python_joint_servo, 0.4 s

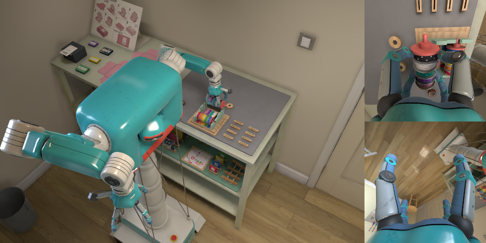R joints 5 146 7 108 -33 83 107, 316 -385 509, 0 0 -100, 0 100 0, 126, tips 0 -73 123, 72 0 123, 0 72 123, -72 0 123. L joints -47 42 28 138 -127 88 -43, 140 483 120, 14 1 -99, 67 -73 9, 52, tips 0 33 122, 33 0 122, 0 -32 122, -33 0 122. Torso joints 590. Base. Camera 733 -674 1443, -38 53 -75, 83 55 -3
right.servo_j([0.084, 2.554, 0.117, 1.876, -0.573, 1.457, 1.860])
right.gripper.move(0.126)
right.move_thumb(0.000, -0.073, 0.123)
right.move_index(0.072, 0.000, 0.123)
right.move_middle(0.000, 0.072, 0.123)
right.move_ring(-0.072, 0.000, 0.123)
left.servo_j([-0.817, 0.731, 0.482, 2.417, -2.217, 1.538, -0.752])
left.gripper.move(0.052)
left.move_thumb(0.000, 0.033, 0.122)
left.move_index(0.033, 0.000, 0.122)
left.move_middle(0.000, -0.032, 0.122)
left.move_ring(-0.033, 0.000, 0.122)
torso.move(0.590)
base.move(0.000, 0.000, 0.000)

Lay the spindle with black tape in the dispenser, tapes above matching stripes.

right.servo_j([0.085, 2.553, 0.117, 1.876, -0.574, 1.457, 1.860])
left.servo_j([-0.731, 0.791, 0.382, 2.423, -2.217, 1.720, -0.610])
left.gripper.move(0.037)
left.move_thumb(0.000, 0.001, 0.105)
left.move_index(-0.012, 0.003, 0.093)
left.move_middle(0.003, 0.009, 0.096)
left.move_ring(0.009, 0.003, 0.096)
